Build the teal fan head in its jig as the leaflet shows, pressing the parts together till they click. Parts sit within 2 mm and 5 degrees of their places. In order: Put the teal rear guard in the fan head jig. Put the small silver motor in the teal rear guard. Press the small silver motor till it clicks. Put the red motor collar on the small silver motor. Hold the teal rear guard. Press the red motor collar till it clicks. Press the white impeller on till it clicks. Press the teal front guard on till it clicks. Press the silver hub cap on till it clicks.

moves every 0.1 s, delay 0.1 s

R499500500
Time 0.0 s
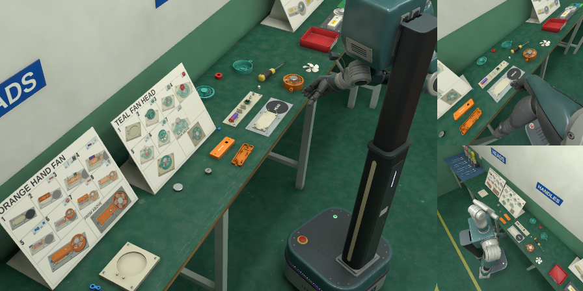C541 R583780640429568482500526596096t515488623i521606624m504606625r487607622l472604602e693768647

Rm500498500
Ri498500500m500481499r500489501l500498501
Ri496500500m500456485r500458494l502476507
Ri495500500m502446462r502437467l506446496
Rm502461457r503452448l507440467
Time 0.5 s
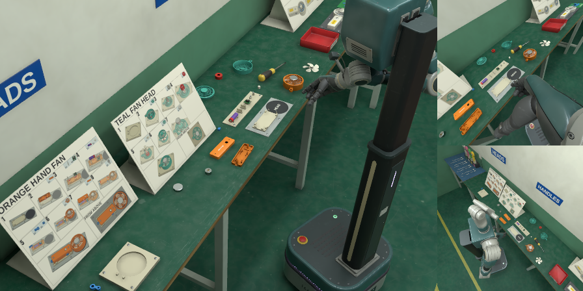C541 R583780640428567482500526596080t515488623i517606624m504559607r488560612l475574609e693768647

Ri498500500m502485471l504464455
Rm501496488l501491467
Rm500499494l500501488
Rm500500496r500500495l501501495
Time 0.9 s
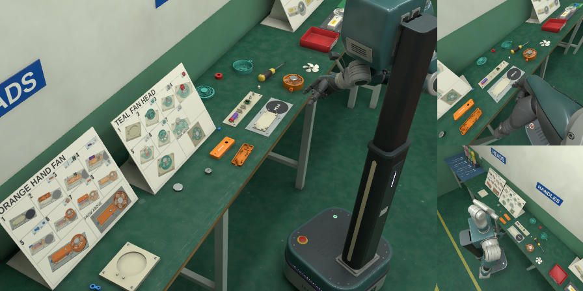C541 R583780640429567482500526596072t515488623i515605624m506543577r490540570l478538563e693768647

Rl501501496 B500501503
Rr500500498l501500498 B500503510
Rr500500499l500500499 B501507521
B501511533
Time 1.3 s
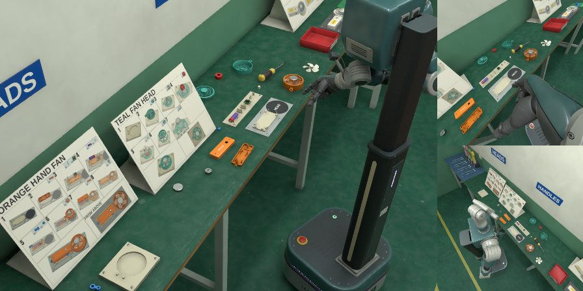C541 R583780639429567481499526596072t515488623i515606624m506544575r490540567l479539560e692768647

B501515544
B501518553
B502521561
B502524568
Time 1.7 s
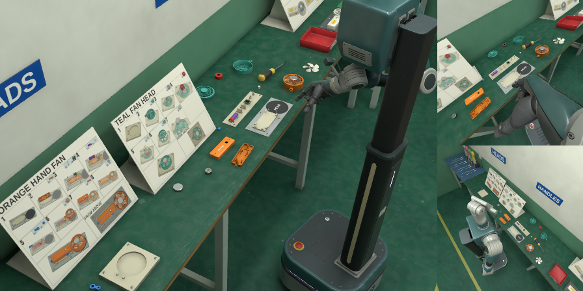C541 R574780626433567470484526595072t515488623i515606624m506544575r490540566l479539560e681768651

B501526575
B501527580
B501528583
B501528585
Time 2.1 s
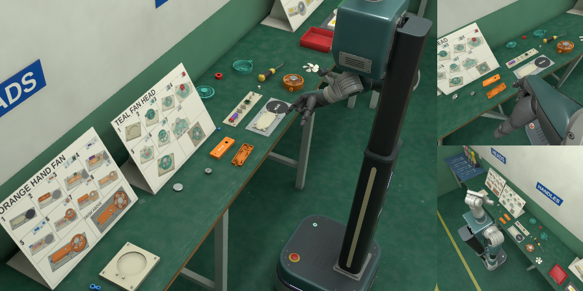C541 R567780605441568456463526589072t515488623i515606624m506544575r490540566l479539560e665768653

B501529585
B501528584
B501528581
B501526578
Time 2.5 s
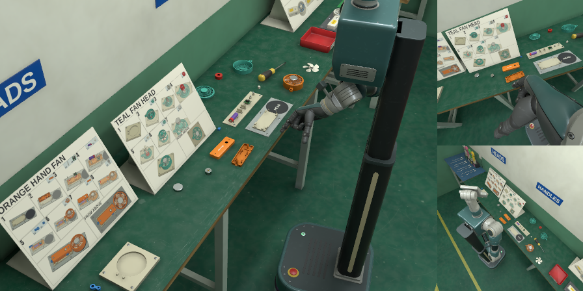C541 R564780584451568445446526580072t515488623i515606624m506544575r490540566l479539560e653768652

B501525572
B501522566
B501519557
B501516548
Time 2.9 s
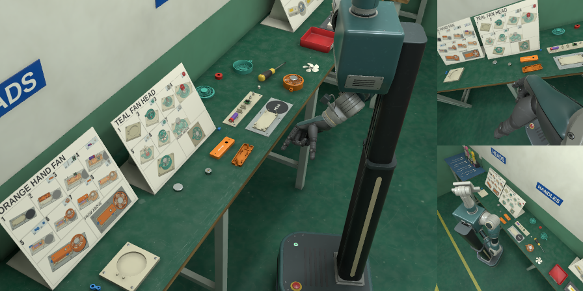C541 R566780562465568435430526566072t515488623i515606624m506544575r490540566l479539560e636768647

B501513538
B501509528
B501505517
hold
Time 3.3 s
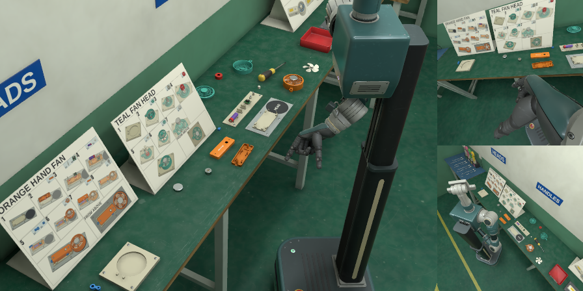C541 R568780554470568433424526560072t515488623i515606624m506544575r490540566l479539560e631768644

hold
hold
hold
hold
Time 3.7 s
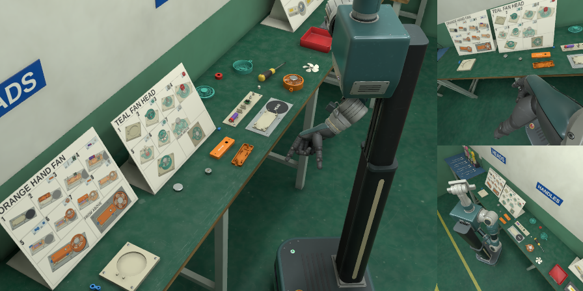C541 R568780554470567432424526560072t515488623i515606624m506544575r490540566l479539560e630768644

hold
R500503499
R500508499e500507500
R500514499e500515499
R499520499e500522499
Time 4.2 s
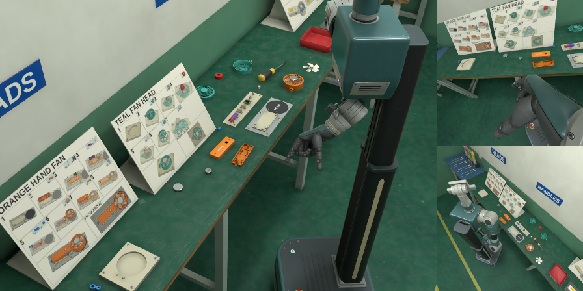C541 R568783554470568432424526560072t515488623i515606624m506544575r490540566l479539560e630770644

R499525499e500523501
R499529499e500523502
R500526499e500522501
R500523499e500522500
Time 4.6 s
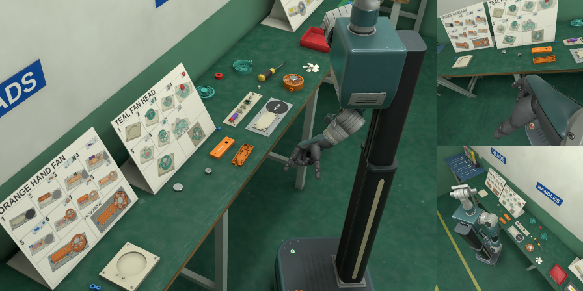C541 R568793554470567432424526560072t515488623i515606624m506544575r490540566l479539560e630777645

R500522499e500522500
R500523499e500522500
R500523499e500522500
R500522499e500522499
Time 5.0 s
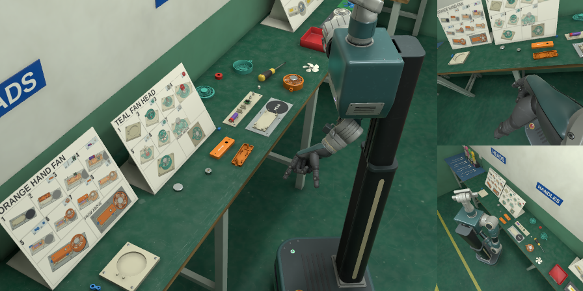C541 R568802554470567432424526560072t515488623i515606624m506544575r490540566l479539560e630786645

R499523498e500522499
R499521498e500522499
R499522499e500522500
R500521499e500522500
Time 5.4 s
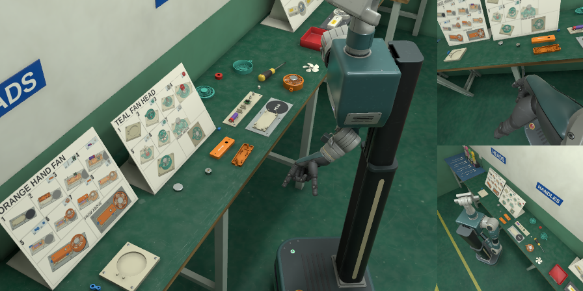C541 R568812554470567432424526560072t515488623i515606624m506544575r490540566l479539560e630797645

R500521499e500522500
R500518499e500522498
R500512499e500519498
R500505499e500510498
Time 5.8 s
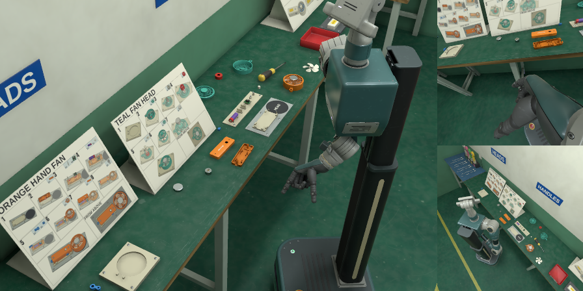C541 R568819554470567432424526560072t515488623i515606624m506544575r490540566l479539560e630804645

hold
hold
hold
hold
R492500504500502500500
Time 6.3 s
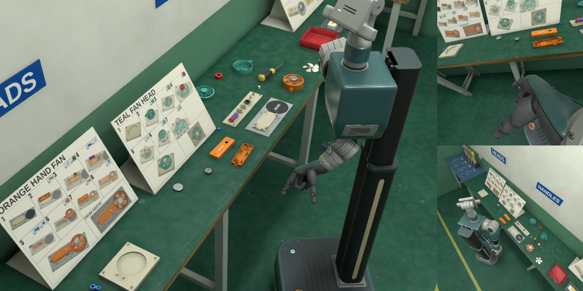C541 R568819554470567432424526560072t515488623i515606624m506544575r490540566l479539560e630807644

R484498509501504500500t500507502i500494502m500500499r500501499
R473495517501506500500t500502501i500498501r500501500
R465494522501508500500t500508502i500493502r500500499l500500499
R457493527502511500500t500498499i500502499r500500501l500501500e483506497
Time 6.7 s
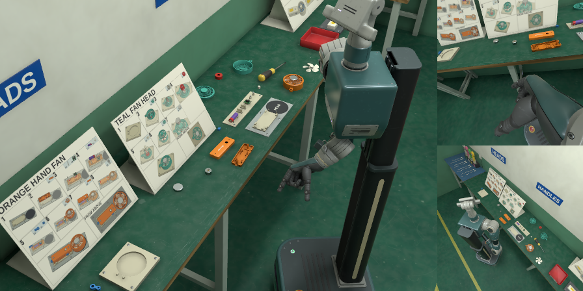C541 R562818558467568434427526563067t515491624i515602625m506544574r490540566l479539560e629807644

R453492529502513500500l500500501e480507493
R452491531502515501500l500500501e479508490
R453491532503515500500e480508488
R455491534503516500500e478507487
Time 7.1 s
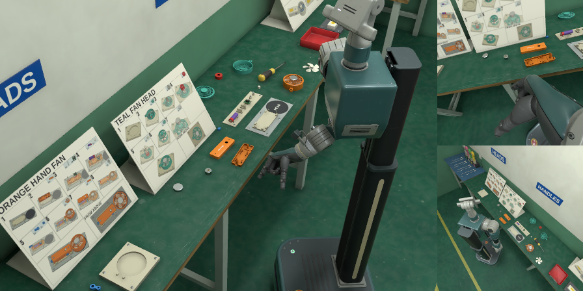C541 R541814572455569444441524577067t515490623i515599626m506544574r490540566l479539560e619811641

R456491536503517500500e478506487
R459493539503518500500e478506489
R462493541503518500500e477505490
R465493544503519500500e477504492
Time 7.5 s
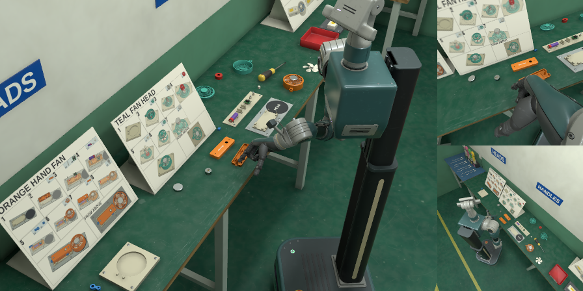C541 R525811586445571456458522588067t515490623i515599626m506544574r490540566l478539560e612812637

R469493546503519499500e477502493
R474493549503520499500e479501496
R478494551503520499500e481501499
R483495553503521499500e483500501
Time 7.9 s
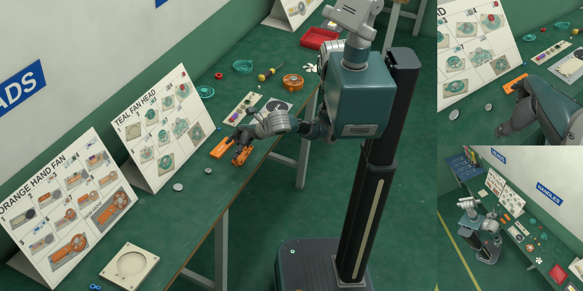C541 R512808606436573475483519597067t515490623i515599626m506544574r490540566l478539560e603813635

R488496554503521499500e485500503
R494497554503521498500e488499505
R498497554503520498500e489499507
R503497554503520498500e492498508
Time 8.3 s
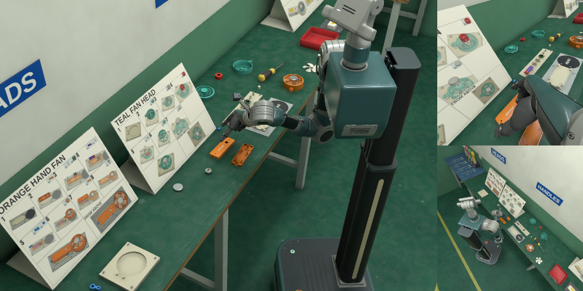C541 R506807629434575496512516598067t515490623i515599626m506544574r490540566l478539560e597813636

R507498554502520498500e494499509
R510499554502521498500e495498510
R511500554502521498500
R511500554502521497500
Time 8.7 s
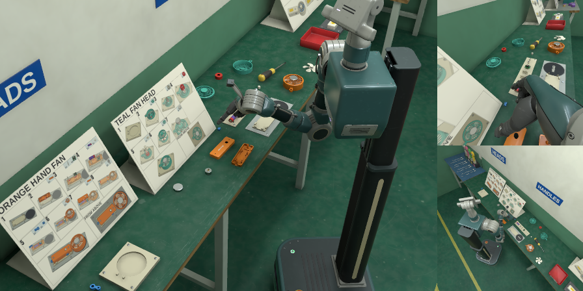C541 R509806655438577519542512590067t515490623i515600626m506544574r490540566l478539560e594813640

R511499554502520497500e491499499
R511499555502520497500e488500497
R512499555501520497500e485499499
R512499555501520497500e482497505
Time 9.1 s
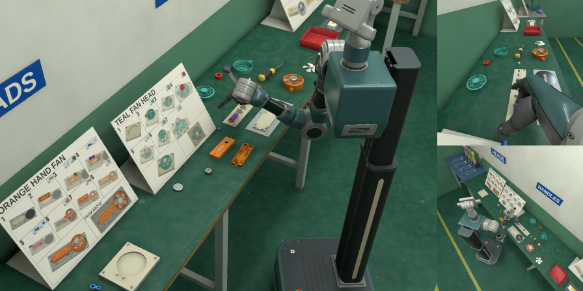C541 R514806679449578536566508574067t515489623i515600626m506544574r490540566l478539560e590812640

R511499556501520498500
R511499557501519498500
R511499557501518497500
R511499557500518497500e473491511
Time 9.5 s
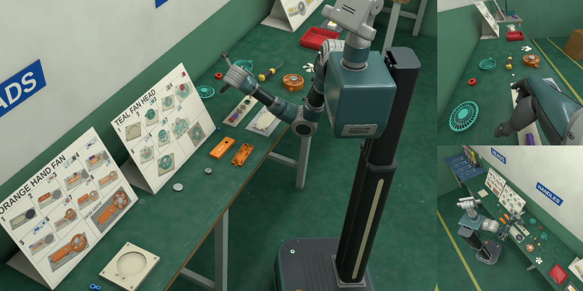C541 R519806702464580548584506554067t515489623i515600626m506544574r490540566l478539560e582810646

R511499557500517498500e468490505
R511500556500516498500e463488501
R511501556501516498500e460484503
R511504556500515498500e458479506
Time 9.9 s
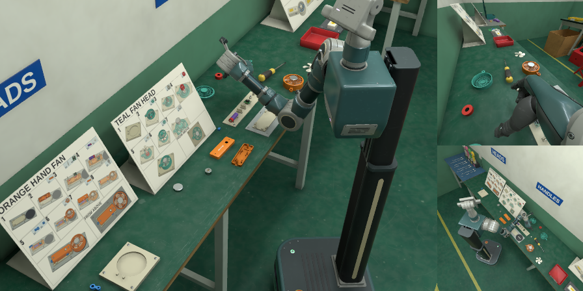C541 R524807726479581554595503532067t515489623i515600626m506544574r490540566l479539560e567805648

R511507555500514498500e464477515
R510511549500512498500
R509513541501509499500
R506513528501506500500
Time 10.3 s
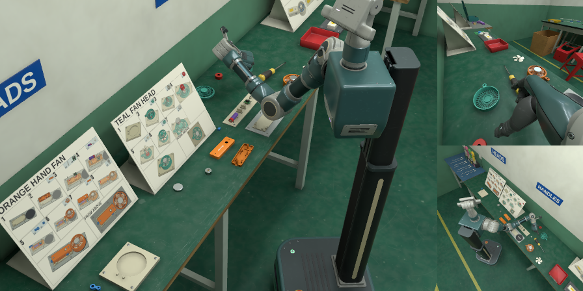C541 R529811748492582556599500514067t515489623i515600626m506544574r490540566l479539560e557796656

R504511515501504500500
R501506505
hold
R501499499500500500500
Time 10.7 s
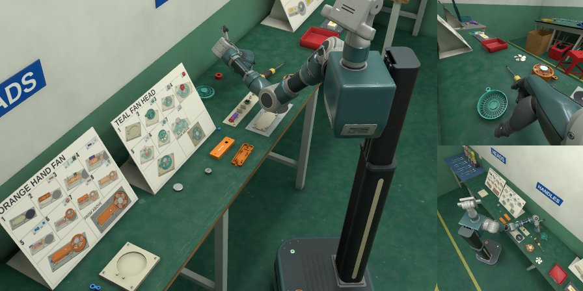C541 R530815754495582557600500509067t515489623i515600626m506544574r490540566l479539560e556795659

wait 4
R502499499
R502498499
hold
hold
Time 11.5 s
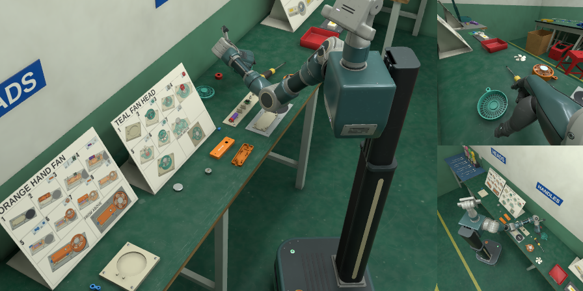C541 R530815754495582557600500509067t515489623i515600626m506544574r490540566l479539560e556795659

hold
hold
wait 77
R503498505
R504499512
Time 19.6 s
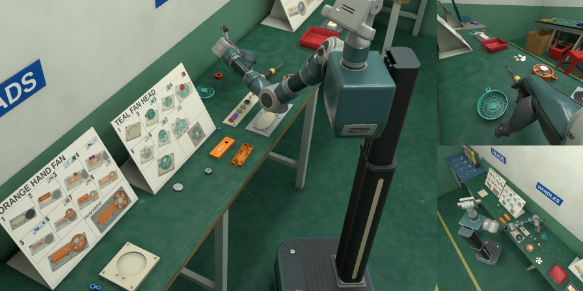C541 R530815754495582557600500509069t515490623i515602625m506544574r490540566l479539560e556795659

R504506519
R503516521
R502521520
R500521516
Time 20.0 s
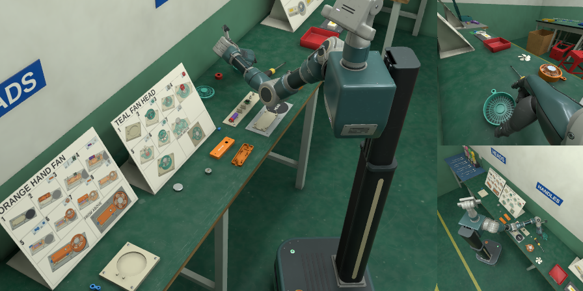C541 R531819762495582557600500509069t515490623i515602625m506544574r490540566l479539560e556792664

R500517512
R500512507
R501505503
hold
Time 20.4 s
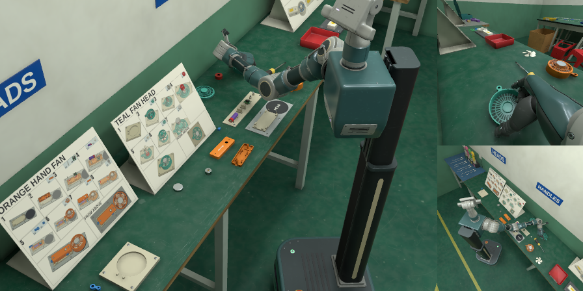C541 R531826767495582557600500509069t515490623i515602625m506544574r490540566l479539560e556789669

hold
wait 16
Rt500505501i500498500
Rt500509501i500495500
Rt500509501
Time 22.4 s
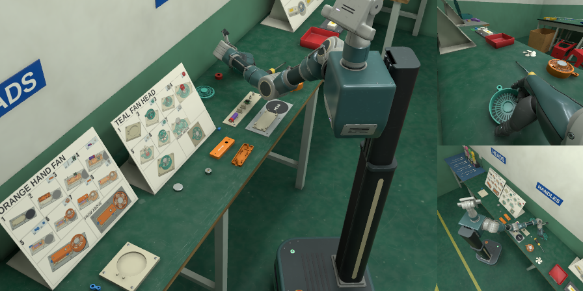C541 R531826767495582557600500509064t515492624i515599626m506544574r490540566l479539560e556789669

Rt500504501i500501500
Rt500515502i500491501m500500499r500500498l500500498
Rt500526502i500479502m500500497r500500497l501500497
Rt501531501i501471502m500500497r500500497
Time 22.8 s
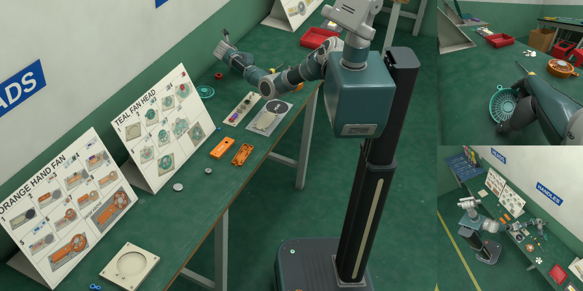C541 R531826767495582557600500509058t515497625i515596626m506544572r490540565l479539558e556789669

Rm500500497r500500497l501501497
Rt501530499i501470501m500500497r500500497
Rm500500497r500500497l500500498
Rm500500497r500500497l500500498
hold
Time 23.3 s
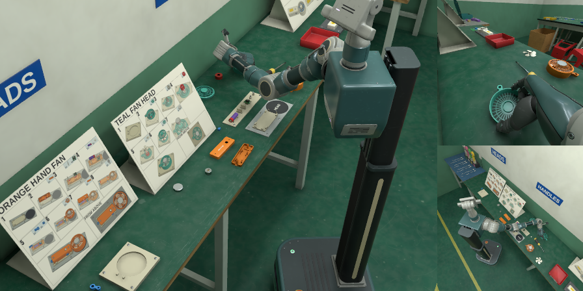C541 R531826767495582557600500509057t515498625i515595626m506544568r491540561l479540555e556789669

R501492499t501531499i502471501m500500497r500501497l500501498
R501483498
R502474489500497500500m500500497l500501498
R503469477500494500500m500501498r499501499
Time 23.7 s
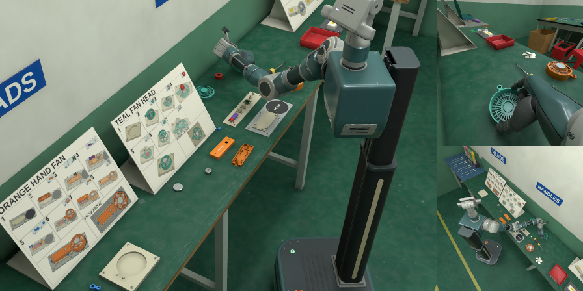C541 R531820766494582557599500510057t515498624i515595627m506544564r491541557l479541552e556790667

R505472462500489500500
R506478451501486500500
R508487443501484500500r500501499l500501499
R508492441501483500500e532529456
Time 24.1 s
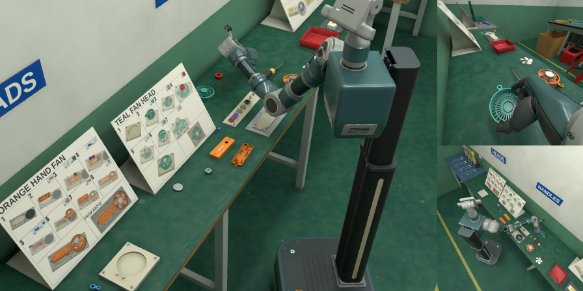C541 R532811748484582555596500528058t515498624i515595627m506545563r490542557l478542551e564802652

R508497441500482500500e536525457
R508499442500481500500e539521458
R507500443501481501500e540517458
R506500444501480501500e546514465
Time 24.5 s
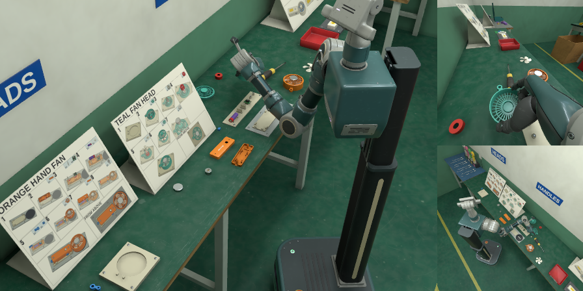C541 R534810727472581551587500549058t515498624i515595627m506545563r490542556l478542551e575809638

R505500446501480501500e553510478
R503500448501480501500e559506493
R500500450501481501500e557502501
R497500451501480501500e555498512
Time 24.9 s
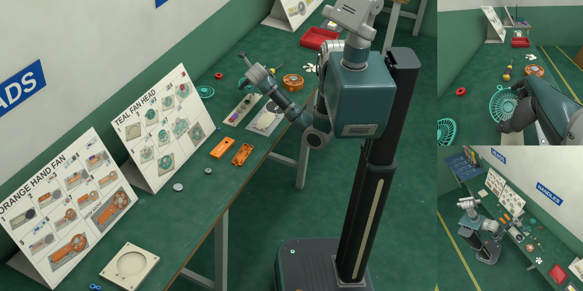C541 R535810705457580542570500571058t515498624i515595627m506545563r490542556l478542551e596814628

R494500453500480501500e551494524
R492501454500480501500e546490536
R489501455500480501500e536487543
R487501456500480501500e525488541
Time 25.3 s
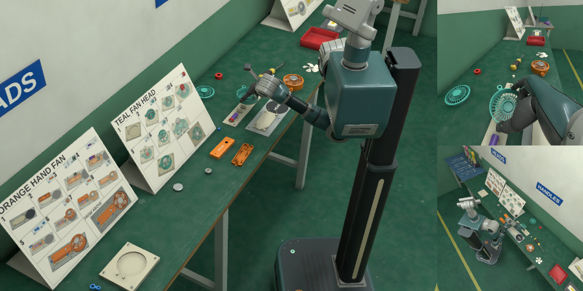C541 R531810684445579528545500589058t515498624i515595627m506545563r490542556l478542551e620810640

R485500458500480501500e515491527
R483500459500479502500e508495514
R481500459500479501500e503498508
R480500460500480501500e500500500
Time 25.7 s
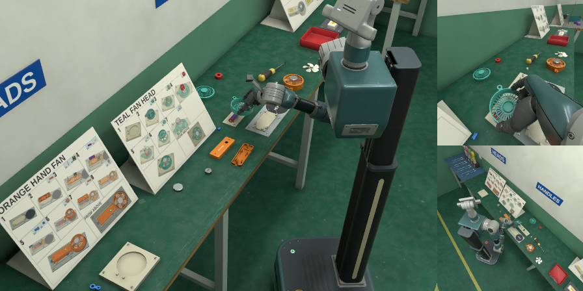C541 R524810666438578512518500598058t515498624i515595627m506545563r490542556l478542551e624808647

R479500461500480501500e497501498
R479500461499480501500e496501502
R480500462499479501500e492501508
R480499462500479501500e490501509
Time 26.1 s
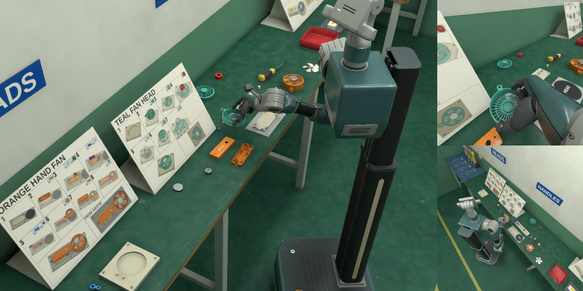C541 R515810650437577494491500600058t515498624i515595627m506545563r490542556l478542551e621809647

R480500462500480500500e486501509
R479499461500480500500e483500509
R479499461500480500500e480501509
R479500461500480500500e478502509
